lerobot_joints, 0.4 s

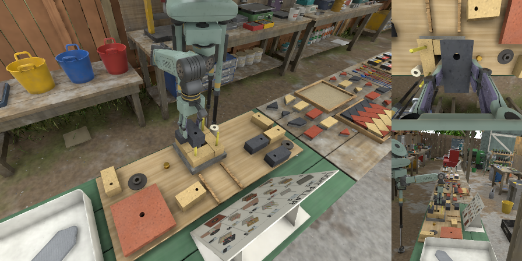R joints 51 111 -82 70 -72 104 -2, 799 -134 222, 1 -1 -100, 42 -91 1, 54. Torso joints 617. Base. Camera 1303 -182 715, -70 9 -70, 12 99 1
{"j1.pos": 50.6, "j2.pos": 111.3, "j3.pos": -82.5, "j4.pos": 69.8, "j5.pos": -72.5, "j6.pos": 103.7, "j7.pos": -2.0, "grip.pos": 45, "t1.pos": 617.3, "forward.pos": 0.0, "left.pos": 0.0, "turn_left.pos": 0.0}

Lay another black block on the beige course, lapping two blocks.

{"j1.pos": 51.2, "j2.pos": 111.1, "j3.pos": -82.3, "j4.pos": 70.9, "j5.pos": -71.9, "j6.pos": 103.9, "j7.pos": -1.0, "grip.pos": 37, "t1.pos": 617.5, "forward.pos": 0.2, "left.pos": -0.1, "turn_left.pos": 0.0}
